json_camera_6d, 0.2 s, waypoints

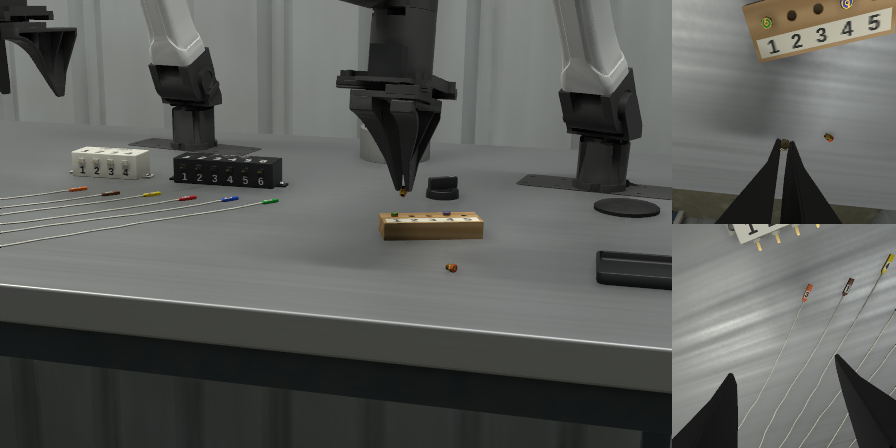R -353 -161 1118, 0 98 22, 92 9 -37, 75. L 63 -42 892, -7 99 7, 94 9 -32, 7. Camera 261, 1 -97 -26
{"right": {"position": [-0.353, -0.161, 1.118], "rotation": [0.381, -0.204, 0.902, 0.924, 0.087, -0.371], "gripper": 0.075}, "left": {"position": [0.063, -0.042, 0.892], "rotation": [0.327, -0.047, 0.944, 0.942, 0.094, -0.321], "gripper": 0.007}}

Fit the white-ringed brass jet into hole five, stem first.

{"right": {"position": [-0.353, -0.161, 1.118], "rotation": [0.381, -0.203, 0.902, 0.924, 0.087, -0.371], "gripper": 0.075}, "left": {"position": [0.087, -0.045, 0.916], "rotation": [-0.065, -0.337, 0.939, 0.998, -0.006, 0.067], "gripper": 0.005}}
